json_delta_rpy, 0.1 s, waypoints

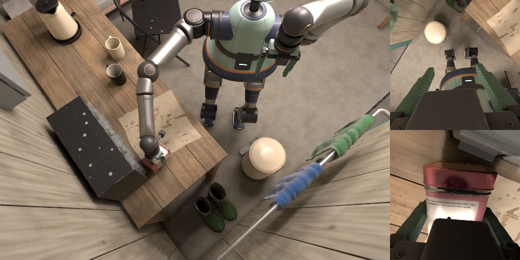R 573 -364 43, 2 1 -100, -50 -86 -2, 76. L 343 57 501, 0 0 -100, 0 -100 0, 80. Camera 813 -138 1224, -32 -5 -95, -10 99 -2

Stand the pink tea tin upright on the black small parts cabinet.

{"right": {"position": {"x": -8.0, "y": 4.4, "z": 30.2}, "rotation": {"roll": 0.2, "pitch": 0.2, "yaw": -0.1}, "grip": 0.86}, "left": {"position": {"x": -0.4, "y": 0.2, "z": 0.2}}}
